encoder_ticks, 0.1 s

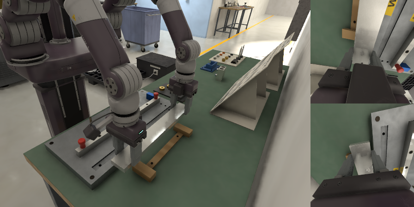R joints 0 51 8 83 0 38 -91, 540 -190 57, 1 0 -100, -100 -2 -1, 50. L joints -10 48 14 79 0 39 -79, 533 109 56, 1 0 -100, -100 -2 -1, 50. Torso joints 803. Base. Camera 798 -440 453, -48 69 -54, 80 60 5
2049,2627,2135,2992,2048,2475,1008,50,1938,2596,2205,2944,2046,2487,1150,50,803,0,0,2048

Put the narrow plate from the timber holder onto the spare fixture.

2052,2503,2183,3143,2048,2409,1003,39,1923,2473,2256,3087,2044,2424,1169,40,803,0,0,2048
